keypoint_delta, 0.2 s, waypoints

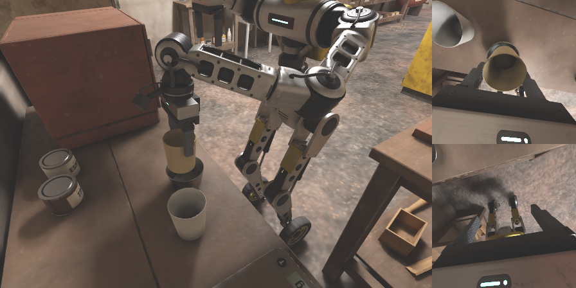R -29 198 789, 0 100 0, -49 0 87, 110. L -95 348 455, -6 100 -3, -49 0 87, 77. Camera 484, -2 62 79, 100 3 0

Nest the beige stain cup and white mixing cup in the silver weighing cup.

R500500500 L500502500502500496498500504
